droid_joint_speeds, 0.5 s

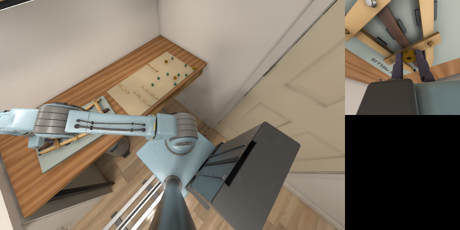R joints -48 67 -16 47 -7 80 129, 577 471 934, 0 0 -100, -90 44 0, 25. Torso joints 580. Base. Camera -17 140 1546, 30 -32 -90, -72 -69 0

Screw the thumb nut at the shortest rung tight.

[-0.05, -0.02, -0.12, 0.07, 0.13, -0.03, 0.52, 1.00, 0.000, 0.000, 0.000, 0.000]
